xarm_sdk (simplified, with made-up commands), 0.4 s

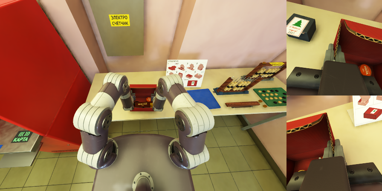R 535 -115 173, 89 -6 -44, -7 -100 0, 7. L 539 116 174, 89 5 -46, 6 -100 1, 7. Base. Head 0 54. Camera 14 0 854, 58 0 -81, 0 -100 0
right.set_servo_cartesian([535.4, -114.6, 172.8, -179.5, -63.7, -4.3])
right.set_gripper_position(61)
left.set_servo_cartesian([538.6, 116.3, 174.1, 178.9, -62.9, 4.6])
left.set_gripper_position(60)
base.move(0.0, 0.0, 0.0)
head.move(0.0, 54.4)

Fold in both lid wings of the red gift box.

right.set_servo_cartesian([535.6, -109.0, 171.6, -176.6, -63.5, -14.9])
right.set_gripper_position(205)
left.set_servo_cartesian([538.6, 110.0, 172.8, 176.9, -62.8, 14.1])
left.set_gripper_position(204)
base.move(0.0, -0.2, 0.0)
